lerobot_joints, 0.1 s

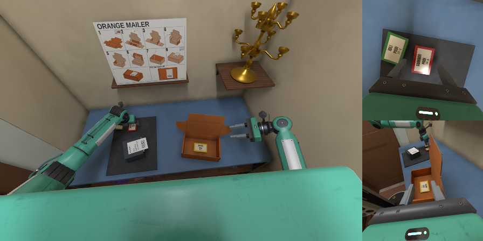R joints -8 27 14 105 90 -90 -76, 445 -299 1091, 18 87 -47, 98 -20 0, 45. L joints 30 30 -43 74 34 -68 29, 654 298 917, 28 1 -96, 3 -100 0, 86. Torso joints 923. Base. Head -5 56. Camera 126 -6 1703, 56 -5 -83, -8 -100 0
{"right_j1.pos": -7.7, "right_j2.pos": 27.1, "right_j3.pos": 13.8, "right_j4.pos": 104.9, "right_j5.pos": 90.3, "right_j6.pos": -89.9, "right_j7.pos": -76.4, "right_grip.pos": 41, "left_j1.pos": 30.0, "left_j2.pos": 30.2, "left_j3.pos": -42.8, "left_j4.pos": 73.9, "left_j5.pos": 33.8, "left_j6.pos": -67.7, "left_j7.pos": 29.1, "left_grip.pos": 78, "t1.pos": 923.4, "forward.pos": 0.0, "left.pos": 0.0, "turn_left.pos": 0.0, "pan.pos": -4.7, "tilt.pos": 55.6}

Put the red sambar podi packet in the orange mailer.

{"right_j1.pos": -7.8, "right_j2.pos": 27.1, "right_j3.pos": 13.9, "right_j4.pos": 105.0, "right_j5.pos": 90.3, "right_j6.pos": -89.9, "right_j7.pos": -76.5, "right_grip.pos": 41, "left_j1.pos": 30.9, "left_j2.pos": 28.3, "left_j3.pos": -44.4, "left_j4.pos": 67.8, "left_j5.pos": 33.7, "left_j6.pos": -63.2, "left_j7.pos": 27.9, "left_grip.pos": 78, "t1.pos": 923.5, "forward.pos": 0.0, "left.pos": 0.0, "turn_left.pos": 0.0, "pan.pos": -4.8, "tilt.pos": 55.6}
